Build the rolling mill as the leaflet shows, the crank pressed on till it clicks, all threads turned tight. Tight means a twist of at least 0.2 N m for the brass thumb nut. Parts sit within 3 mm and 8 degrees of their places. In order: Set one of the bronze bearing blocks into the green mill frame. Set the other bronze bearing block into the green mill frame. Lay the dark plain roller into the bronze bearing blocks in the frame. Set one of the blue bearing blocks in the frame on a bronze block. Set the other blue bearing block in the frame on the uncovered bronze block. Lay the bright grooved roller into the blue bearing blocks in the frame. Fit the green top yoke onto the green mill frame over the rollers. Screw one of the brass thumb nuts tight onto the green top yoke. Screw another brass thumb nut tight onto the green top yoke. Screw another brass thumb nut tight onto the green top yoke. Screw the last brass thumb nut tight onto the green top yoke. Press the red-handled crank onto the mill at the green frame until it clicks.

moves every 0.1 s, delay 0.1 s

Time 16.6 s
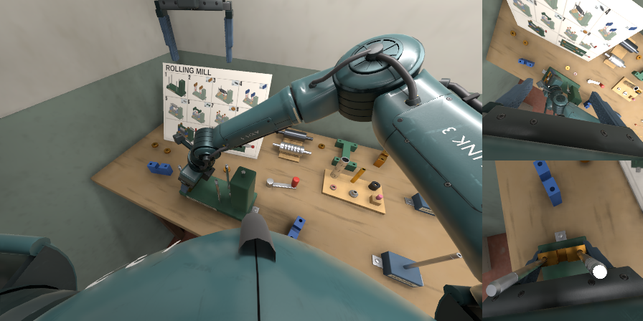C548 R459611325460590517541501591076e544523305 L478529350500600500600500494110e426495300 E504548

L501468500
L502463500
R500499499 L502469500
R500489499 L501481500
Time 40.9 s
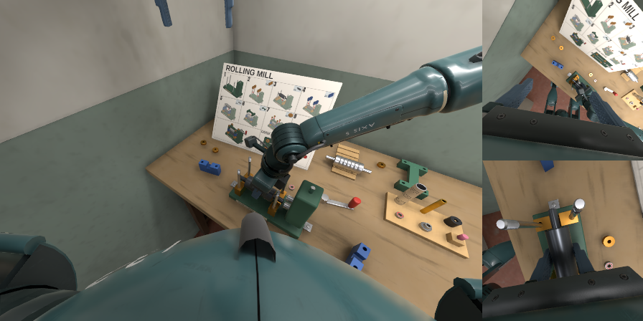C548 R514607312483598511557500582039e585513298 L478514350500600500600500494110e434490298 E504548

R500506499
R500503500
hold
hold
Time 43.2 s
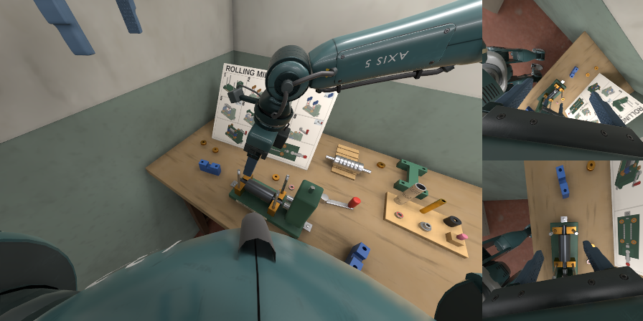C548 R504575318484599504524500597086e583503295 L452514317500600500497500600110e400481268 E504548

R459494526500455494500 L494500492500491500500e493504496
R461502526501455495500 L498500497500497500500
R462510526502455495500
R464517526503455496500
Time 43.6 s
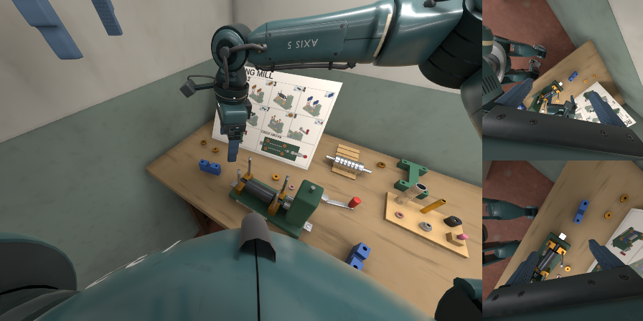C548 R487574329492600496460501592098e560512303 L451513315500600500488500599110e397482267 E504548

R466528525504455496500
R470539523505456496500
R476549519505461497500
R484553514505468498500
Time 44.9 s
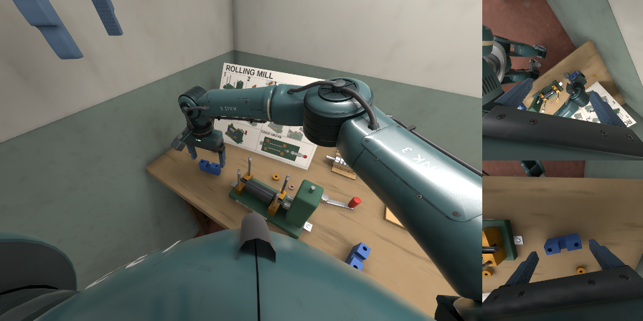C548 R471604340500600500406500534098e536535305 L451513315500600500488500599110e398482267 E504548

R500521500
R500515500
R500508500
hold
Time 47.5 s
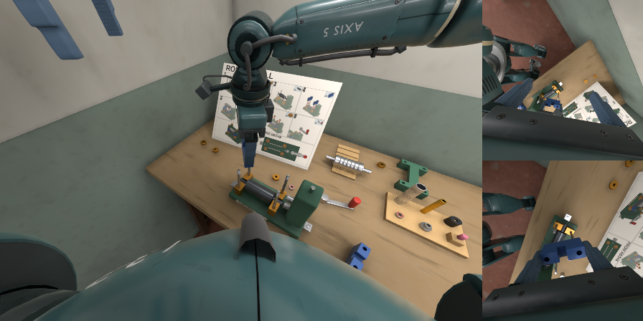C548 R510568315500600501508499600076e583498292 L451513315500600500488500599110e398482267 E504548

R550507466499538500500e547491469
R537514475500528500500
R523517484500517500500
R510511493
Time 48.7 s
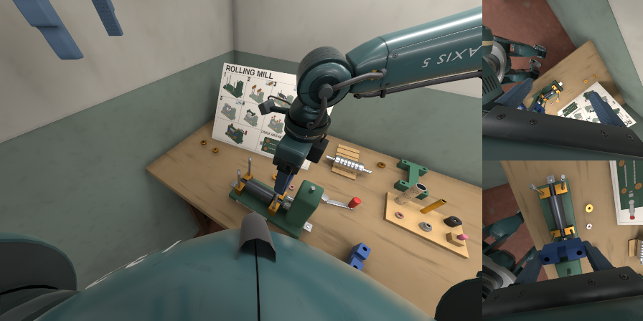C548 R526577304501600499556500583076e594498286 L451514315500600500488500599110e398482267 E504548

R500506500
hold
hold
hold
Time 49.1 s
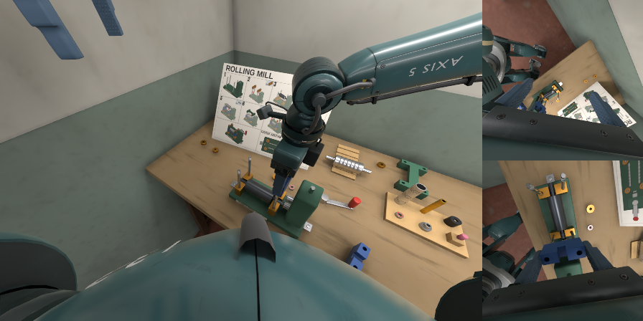C548 R526579304501600499556500583076e594499287 L451514315500600500488500599110e398482267 E504548

R500501501498500499500
R500505502495500499500
R499509501
R500510500
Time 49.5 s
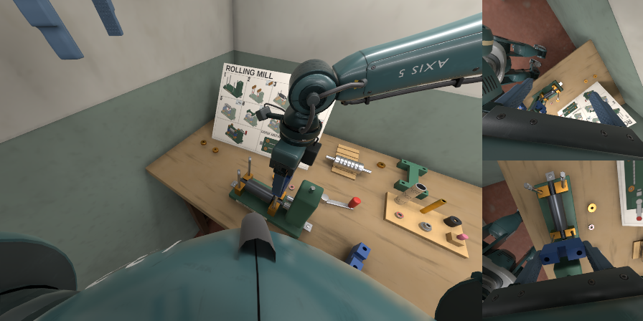C548 R526582304502600494556504583076e593501288 L451514315500600500488500599110e398482267 E504548

R500506500
hold
hold
R500499501
R500501501
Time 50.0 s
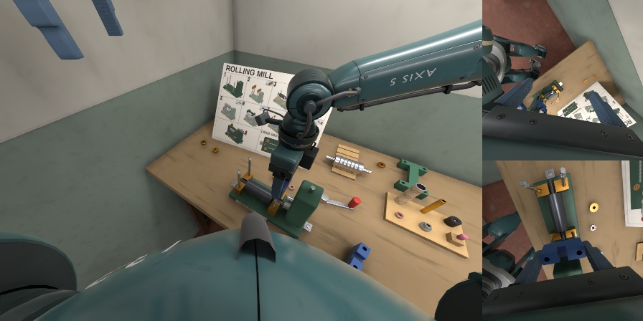C548 R526584304502600494556504583076e593502289 L451514315500600500488500599110e398482267 E504548

R500513500503500500500
R500526499505500501500e496503504
R500532499504500501500
R500529499
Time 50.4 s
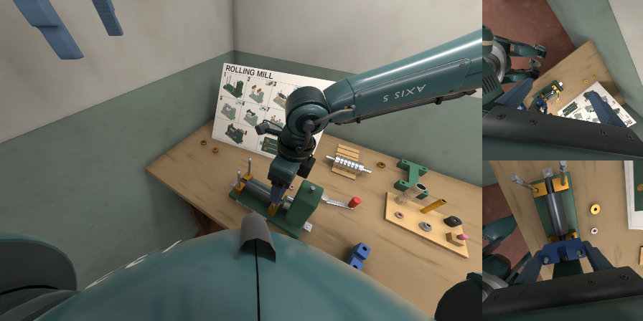C548 R526593304501600499556500583076e591503291 L451513315500600500488500599110e398482267 E504548

R500522499
R500514500
R500506500
hold
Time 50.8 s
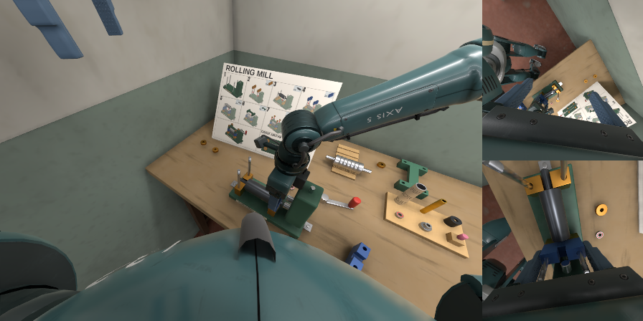C548 R526599304501600499556500583076e590507294 L451513315500600500488500599110e398482267 E504548

hold
R500499501
hold
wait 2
R500500500500500500514
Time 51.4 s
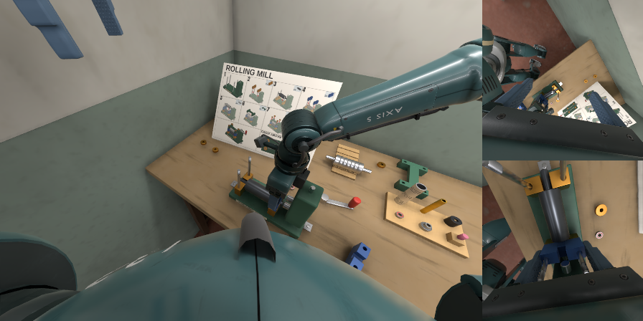C548 R526599304501600499556500583076e590507293 L451513315500600500488500599110e398482267 E504548

hold
hold
hold
hold
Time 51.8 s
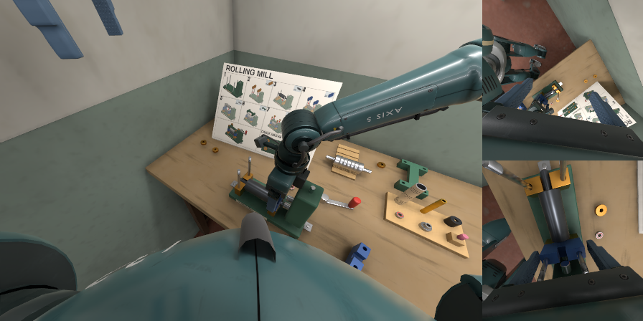C548 R526599304501600499556500583090e590507293 L451513315500600500488500599110e398482267 E504548

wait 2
R500491499
R500479499
R500465499
R500455500
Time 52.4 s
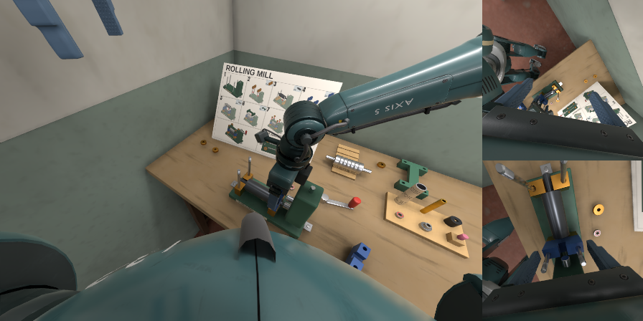C548 R526591304501600499556500583090e592503290 L451513315500600500488500599110e398482267 E504548

R500449500
R500449500e506479482
R500457499e504482485
R500468499e502488489
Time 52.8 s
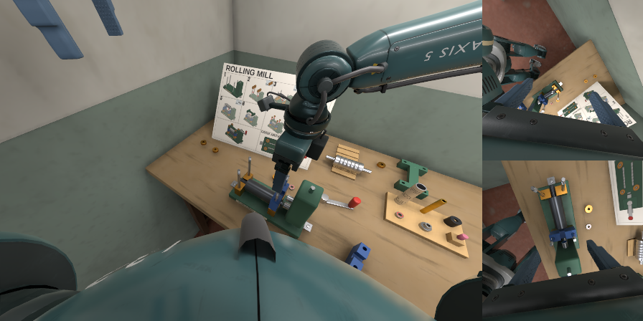C548 R526571304501600500556500583090e595495283 L451514315500600500488500599110e398482267 E504548

R500483500
R500494501
hold
R500500500
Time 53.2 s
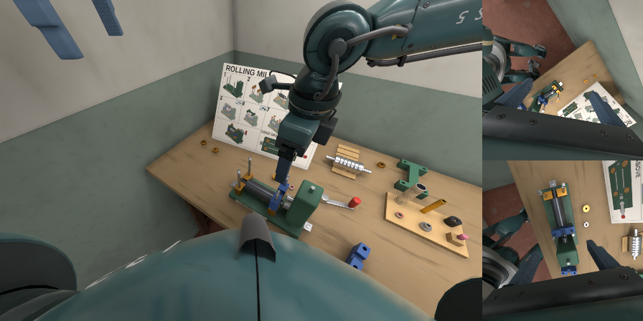C548 R526566304501600499556500583090e595494282 L451514315500600500488500599110e398482267 E504548

hold
B498496494
B493489482
B487481468
B484475458
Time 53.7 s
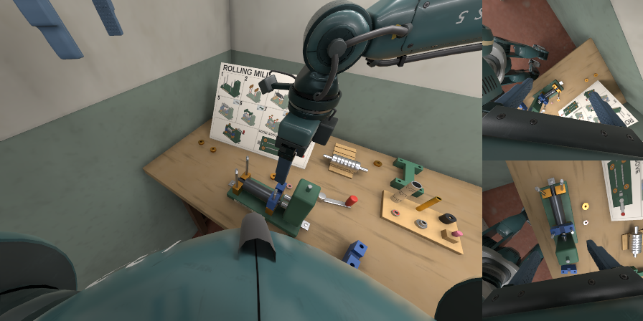C548 R526566303501600499556500583090e598494279 L451514315501600500488500599110e400482267 E504548

B483473455
B484475459
B488481469
B493490483
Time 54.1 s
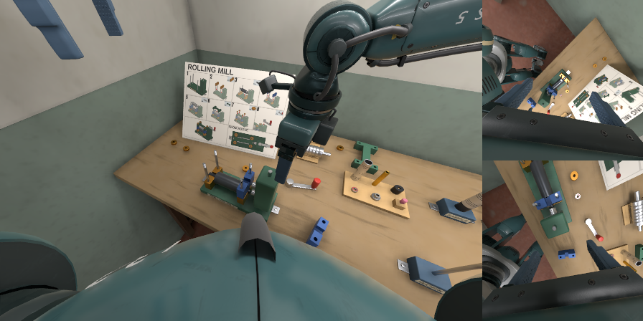C548 R526566304501600499556500583090e596494280 L451513315500600500488500599110e398482268 E504548

hold
hold
hold
R501500500
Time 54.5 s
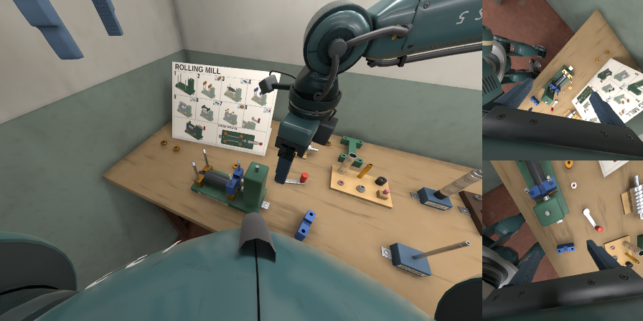C548 R526566303501600499556500583090e595494282 L451514315500600500488500599110e398482267 E504548

hold
hold
hold
hold
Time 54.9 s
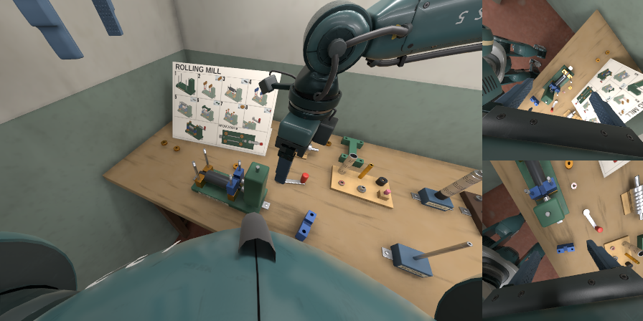C548 R526566304501600499556500583090e595494282 L451514315500600500488500599110e398482267 E504548

R501499499500500500508
R505491496
R510485492
R521494484500501500500
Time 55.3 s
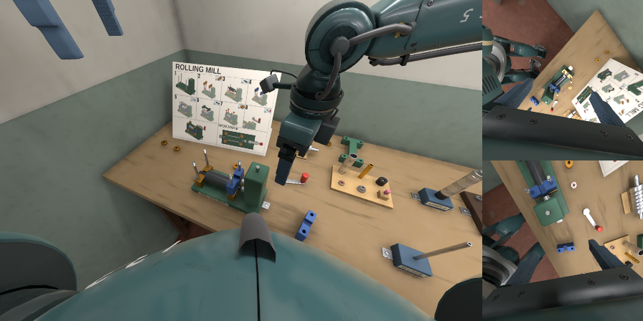C548 R528563302501600500556500583098e598493279 L451514315500600500488500599110e398482267 E504548

R530511476
R532530476500502500500
R528544480e525520490
R520553484500501500500e517521499
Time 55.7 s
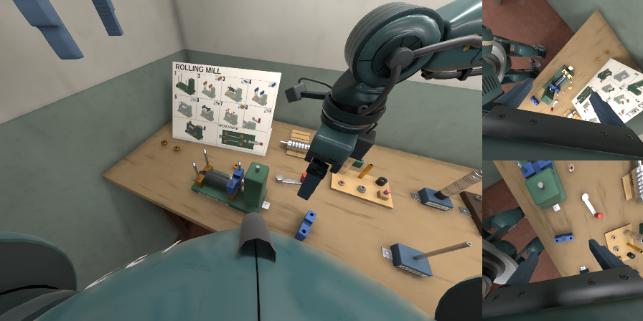C548 R539571294500600500558500581098e610499273 L451513315500600500488500599110e397482267 E504548

R514556488e509522507
R510556492500501500500e503523514
R506553496e502529518
R503542498e502532516
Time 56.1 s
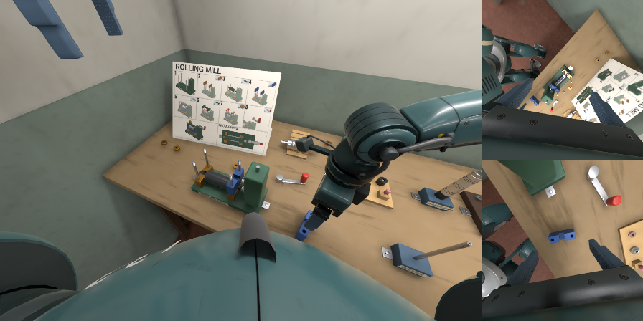C548 R545594289500600500559500581098e612510278 L451513315500600500488500599110e398482267 E504548

R501529499e505529510
R500514500
R500505500
hold
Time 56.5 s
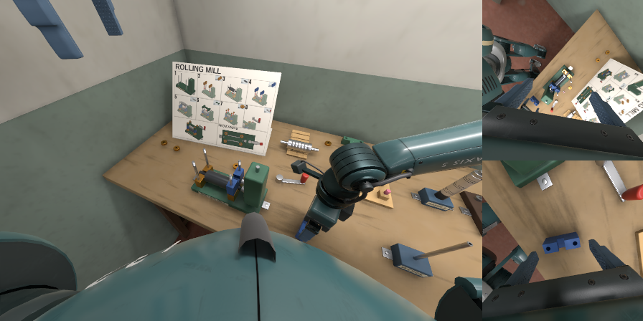C548 R545604288500600500559500581098e613518281 L451513315500600500488500599110e397482267 E504548

hold
R499510500
R498519500500501500500e498517508
R498520499e500522507
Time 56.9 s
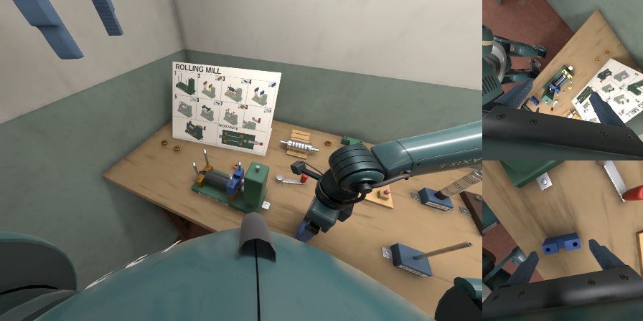C548 R545607289500600500559500581098e612521283 L451513315500600500488500599110e398482267 E504548

R499515500e501518504
R500508500
R500503500
hold
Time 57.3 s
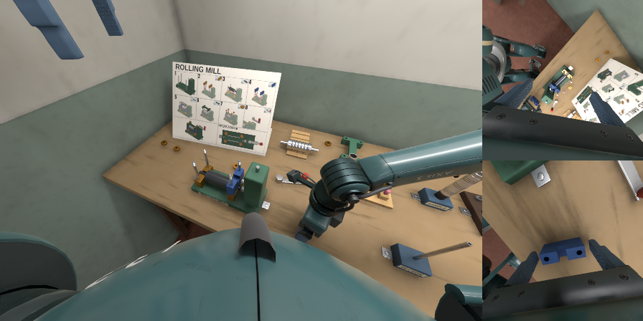C548 R545613288500600500560500580098e612526284 L451514315500600500488500599110e397482267 E504548

R500500500500500501467
hold
hold
hold
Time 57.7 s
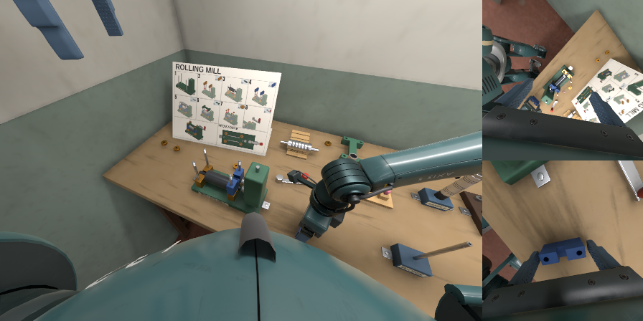C548 R545613288499600500560501580081e613526283 L451514315500600500488500599110e397482267 E504548

hold
hold
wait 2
R500492500
R500484500
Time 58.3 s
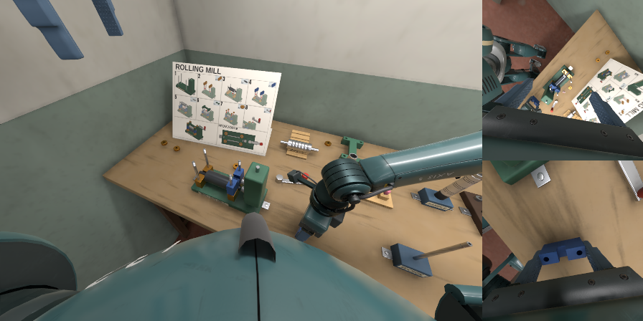C548 R545612288499600500560501580076e613525283 L451514315500600500488500599110e397482267 E504548

R499480500
R499481500
R500488500
hold
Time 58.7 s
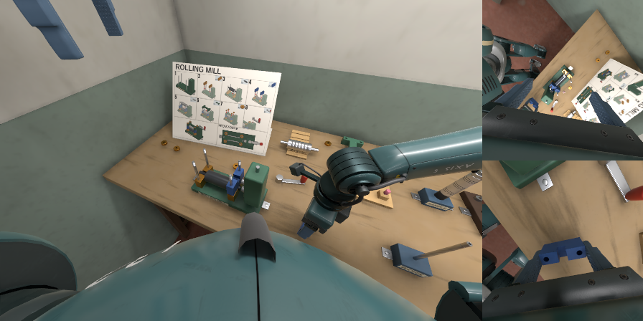C548 R544605288499600500560501580076e614522281 L451514315500600500488500599110e398482267 E504548

hold
hold
B504499500
B512497499
B520495498
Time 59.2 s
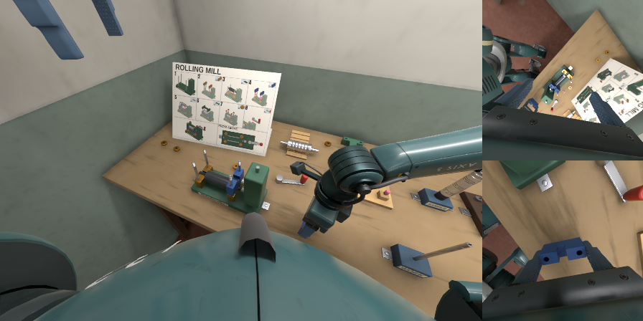C548 R545605289499600500560500580076e614522281 L451513315500600500488500599110e398482268 E504548

R500499502500500500500 B518496498
R500499501
hold
hold
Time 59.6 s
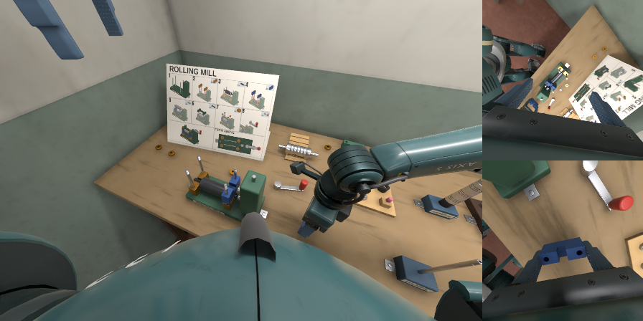C548 R545605288499600500560500580076e614522281 L451514315500600500488500599110e398482267 E504548

hold
hold
hold
hold
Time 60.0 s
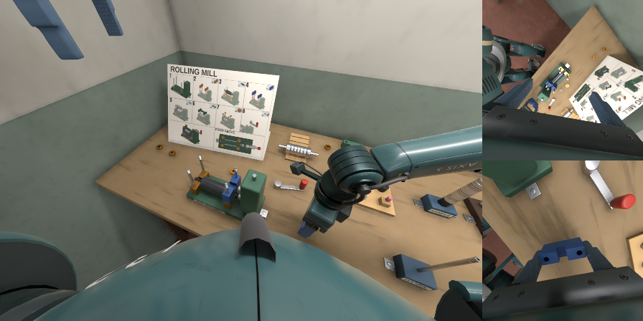C548 R545605288499600500560500580076e614522281 L451514315500600500488500599110e397482267 E504548

R498484500
R496468502
R488453505500499500500
R479445508500497500500e486469502
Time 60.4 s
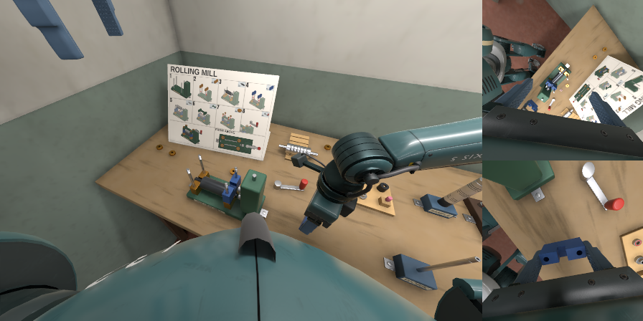C548 R542594289499600500559500580076e613516279 L451514315500600500488500599110e397482267 E504548

R469444513500496500500e475466509
R461449516500496500500e467469515
R454456519500496500500e459475521
R450462521500496501500e455480522
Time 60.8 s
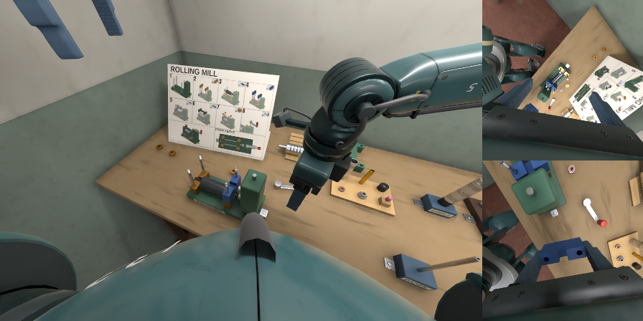C548 R527572296500600500555500584076e600503285 L451513315500600500488500599110e398482267 E504548

R447469522500495501500e450483521
R444475523501495501500
R442481524501495500500
R441488525501495500500
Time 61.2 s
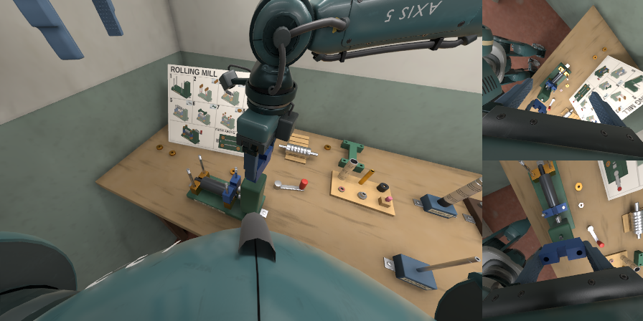C548 R504562306500600500548500588076e577498294 L451514315500600500488500599110e398482267 E504548

R440496526501496501500
R441504526501496501500
R447517524500496500500
R455528520500496500500
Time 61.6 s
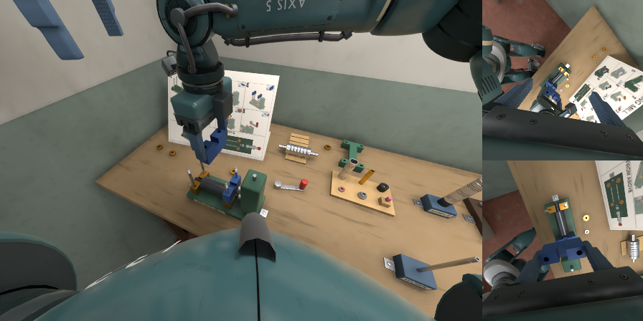C548 R479563316500600500543501590076e552503299 L451514315500600500488500599110e398482267 E504548

R471531514
R487527507
R497517503
hold
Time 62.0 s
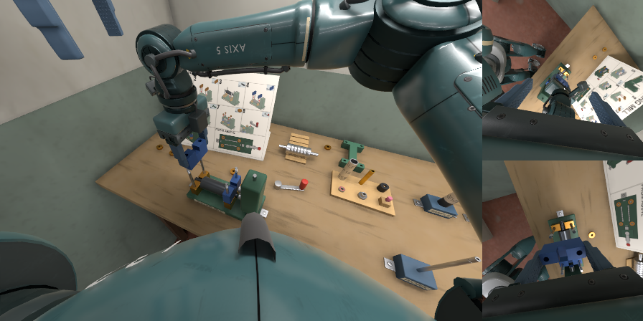C548 R471574319499600500541501591076e543510301 L451514315500600500488500599110e398482267 E504548

R501500501501500500500
hold
R500499501
R495502504500499500500
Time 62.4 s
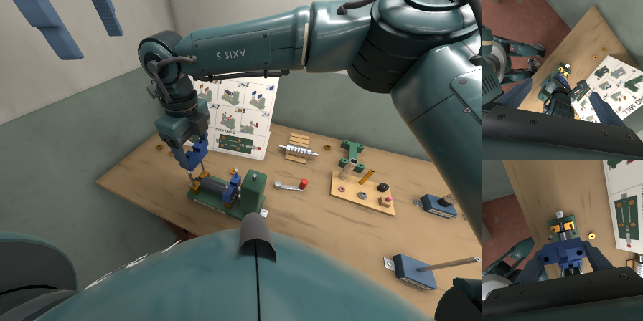C548 R471575320499600501541500591076e543510301 L451514315500600500488500599110e398482267 E504548

R490505506500499499500
R491507504
R495506502
R499506501
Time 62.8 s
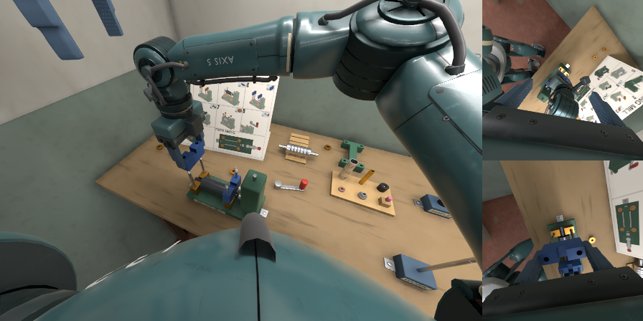C548 R467578321500600501540499592076e539513301 L451514315500600500488500599110e398482267 E504548

R500506500
hold
hold
hold
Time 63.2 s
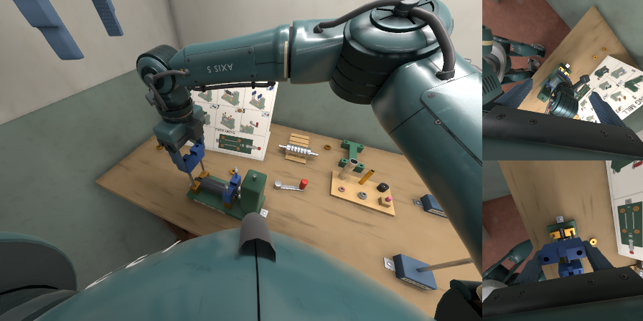C548 R467580321500600501540499592076e539514302 L451514315500600500488500599110e398482267 E504548

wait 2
R500502501497500499500
R500505502495500498500
R500509502
R500510501
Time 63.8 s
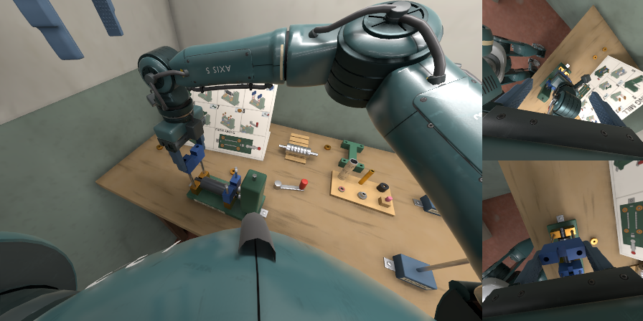C548 R467581322502600496540503592076e537517302 L451514315500600500488500599110e398482267 E504548

R501506501
hold
R500499501
hold
R500501501
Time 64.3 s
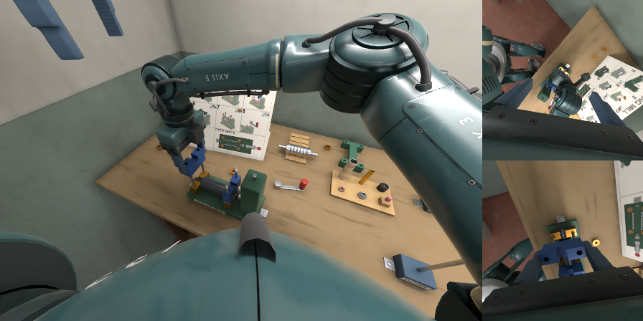C548 R467584322502600496540503592076e537517302 L451514315500600500488500599110e398482267 E504548

R501513500503500501500e502501501
R501526499505500502500e504504502
R501531499e502509503
R501529500e498513503
